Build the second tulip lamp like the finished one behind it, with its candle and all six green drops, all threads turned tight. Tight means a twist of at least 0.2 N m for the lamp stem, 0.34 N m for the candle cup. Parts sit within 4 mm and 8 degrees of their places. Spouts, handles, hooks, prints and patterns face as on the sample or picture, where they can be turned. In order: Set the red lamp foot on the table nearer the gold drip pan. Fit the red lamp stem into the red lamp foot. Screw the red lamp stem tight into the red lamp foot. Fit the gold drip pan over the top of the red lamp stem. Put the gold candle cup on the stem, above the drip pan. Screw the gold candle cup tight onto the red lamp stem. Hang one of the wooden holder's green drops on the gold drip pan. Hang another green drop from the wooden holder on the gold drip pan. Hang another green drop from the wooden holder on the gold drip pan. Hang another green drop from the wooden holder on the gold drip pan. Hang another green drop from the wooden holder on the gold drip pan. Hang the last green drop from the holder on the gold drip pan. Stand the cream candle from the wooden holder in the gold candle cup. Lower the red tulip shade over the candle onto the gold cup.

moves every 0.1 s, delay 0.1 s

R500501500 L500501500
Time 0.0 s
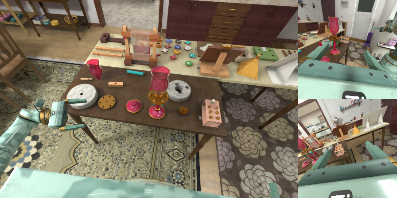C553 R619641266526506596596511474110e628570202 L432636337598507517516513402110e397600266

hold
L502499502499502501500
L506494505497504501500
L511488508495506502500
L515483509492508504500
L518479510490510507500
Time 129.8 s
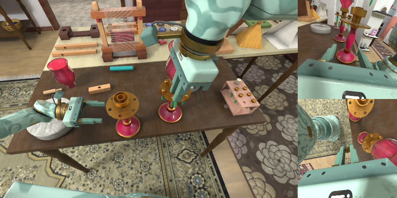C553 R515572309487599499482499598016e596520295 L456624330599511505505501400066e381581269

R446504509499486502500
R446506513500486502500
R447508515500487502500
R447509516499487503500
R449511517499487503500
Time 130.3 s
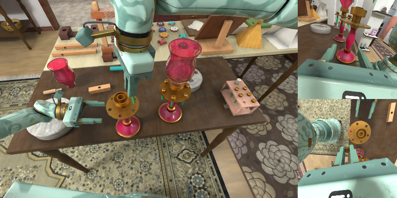C553 R486574315486599492459501591016e568521304 L456624330599511505505501400066e381581269

R455520515500488503500
R464530512501491503500
R479533508501495502500
R493529504
R500518502
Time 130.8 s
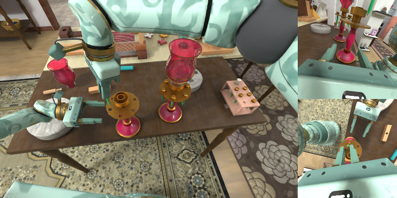C553 R468586320484598489444501583016e546529304 L456624330599511505505501400066e381581269

R501508501500500500500
hold
R500502500
hold
hold
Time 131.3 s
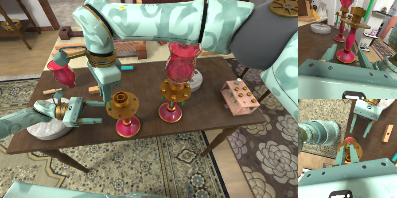C553 R468589321484598489444500583016e545532304 L456624330599511505505501400066e381581269

hold
R499506498
R498511497
R498518497
R499522497
R500527498
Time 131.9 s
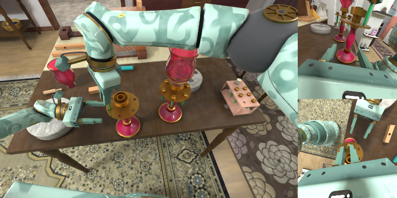C553 R467594320484598489444500583016e545534304 L456624330599511505505501400066e381581269

R501528498
R501523499
R501516499
R500509499
hold
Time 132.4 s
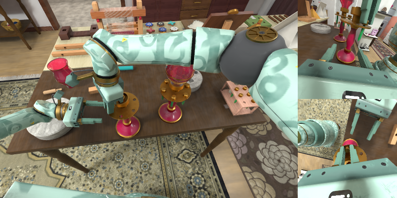C553 R467606320484598489444500583016e544541304 L456624330599511505505501400066e381581269

hold
R501502499500500500511
hold
hold
hold
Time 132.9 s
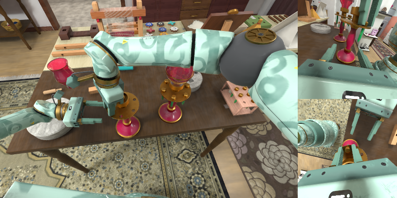C553 R467606320484598489444500583027e544542304 L456624330599511505505501400066e381581269

R500499500
R500488500
R501474499
R509465496501502500500
R520464491501506499500
R534473486502509499500
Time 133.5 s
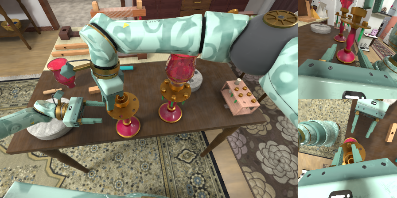C553 R470595319484598490446499584027e547535305 L456624330599511505505501400066e381581269

R545485481502512499500e551486502
R550491479502514499500e555491499
R550493479502514499500e553491495
R550493480502514499500e552491491
R552495481502515499500e552492487
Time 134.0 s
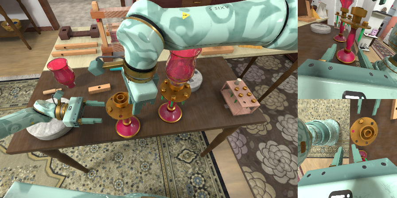C553 R496586308483599500469495595027e577528304 L456624330599511505505501400066e380581269

R554498484501517499500e551497484
R555501488500518499500e552499480
R555504492499519499500
R555507495499520500503
R555510499498521500500
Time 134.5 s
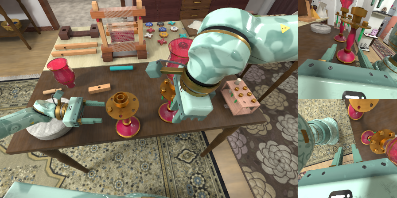C553 R522585303484599506499494600027e600527295 L456623330599511505505501400066e380580269

R556513503497522499500
R555515506497523499500
R553517509497523499500
R552518512497523500500
R552519515497524499500
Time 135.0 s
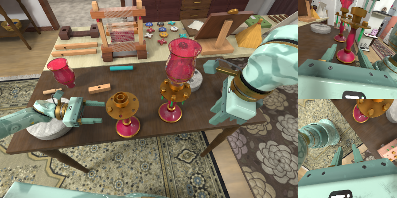C553 R550592306487599507538498592030e623533276 L456623330599511505505501400066e380581269

R550520518497524499500
R548520521498525499500
R546520526499525499500
R544519530500525499500
R541519533500525499500
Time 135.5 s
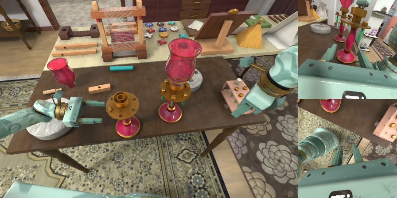C553 R575602318490599508575502567030e632538263 L456623330599511505505501400066e380581269

R539519537501526499500
R535519541502526499500
R532518543503525499500e490504518
R530518545503525499500
R529518546504525499500
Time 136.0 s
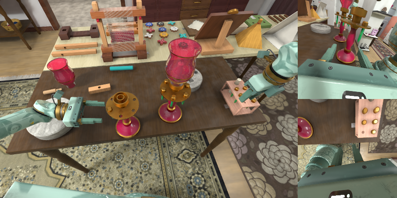C553 R594611338496599513597501526030e629543267 L456623330599511505505501400066e380581269

R527522544504523499500
R524525540504521500500
R516526527503514500500
R508524514503507499500
R502516505502503499500
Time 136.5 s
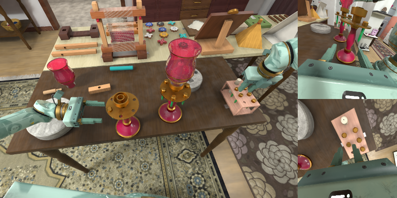C553 R606623357501598518600501491030e621550278 L456624330599511505505501400066e380581269

hold
R500502501
hold
hold
hold
R500507499
